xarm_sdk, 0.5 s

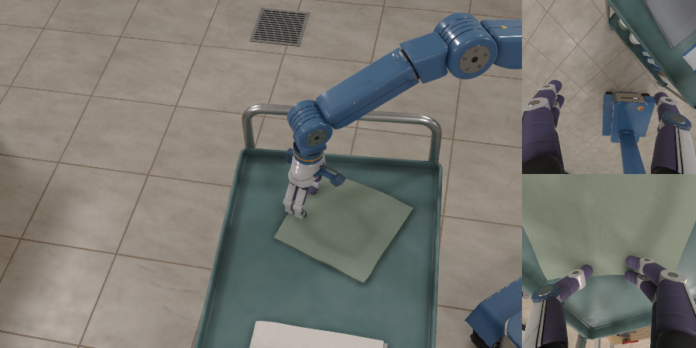R 694 -402 829, 4 -5 -100, 89 45 1, 45, tips 0 -32 145, 12 31 146, -12 30 147. L 658 225 826, 0 0 -100, 0 -100 0, 126, tips 0 75 145, 12 -74 147, -12 -74 147. Camera 1274 558 2261, -29 -57 -77, -85 52 -7
right.set_servo_cartesian([693.7, -402.0, 829.1, 179.2, 3.8, 116.7])
right.set_gripper_position(306)
right.move_thumb(0.0, -31.8, 145.1)
right.move_index(11.5, 31.2, 146.3)
right.move_middle(-11.5, 30.3, 146.6)
left.set_servo_cartesian([658.5, 225.0, 825.8, 180.0, 0.2, 0.0])
left.set_gripper_position(850)
left.move_thumb(0.0, 75.2, 145.4)
left.move_index(11.5, -74.1, 146.5)
left.move_middle(-11.5, -74.1, 146.5)

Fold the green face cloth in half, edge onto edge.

right.set_servo_cartesian([693.7, -401.9, 828.8, 179.0, 3.9, 116.3])
right.set_gripper_position(187)
right.move_thumb(0.0, -26.2, 145.2)
right.move_index(11.5, 24.5, 146.5)
right.move_middle(-11.5, 24.6, 146.8)
left.set_servo_cartesian([658.6, 225.0, 825.7, 180.0, 0.1, 0.0])
